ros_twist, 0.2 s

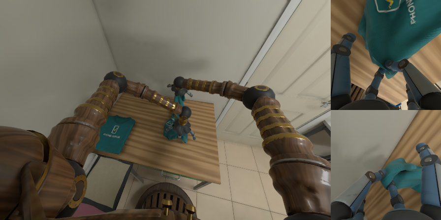R 915 32 1025, 65 -1 -76, -73 27 -62, 1, tips 0 -12 182, 116 0 177, 0 9 183, -115 0 177. L 558 -22 869, 0 0 -100, 100 -9 0, 0, tips 0 10 178, 116 0 177, 0 -10 181, -116 0 177. Base. Head 11 49. Camera 116 14 1675, 64 12 -76, 18 -98 0

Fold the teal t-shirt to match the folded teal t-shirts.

right_twist: {linear: {x: 0.000, y: 0.000, z: 0.000}, angular: {x: 0.00, y: 0.00, z: 0.00}}
right_gripper: {position: 0.000}
right_thumb: {thumb_x: 0.000, thumb_y: -0.080, thumb_z: 0.036}
right_index: {index_x: 0.049, index_y: 0.000, index_z: -0.025}
right_middle: {middle_x: -0.002, middle_y: 0.097, middle_z: 0.056}
right_ring: {ring_x: -0.054, ring_y: 0.000, ring_z: -0.022}
left_twist: {linear: {x: 0.000, y: 0.000, z: 0.000}, angular: {x: 0.00, y: 0.00, z: 0.00}}
left_gripper: {position: 0.000}
left_thumb: {thumb_x: 0.000, thumb_y: 0.000, thumb_z: 0.000}
left_index: {index_x: 0.000, index_y: 0.000, index_z: 0.000}
left_middle: {middle_x: 0.000, middle_y: 0.000, middle_z: 0.000}
left_ring: {ring_x: 0.000, ring_y: 0.000, ring_z: 0.000}
cmd_vel: {linear: {x: 0.000, y: 0.000}, angular: {z: 0.00}}
head: {pan: 0.00, tilt: 0.00}
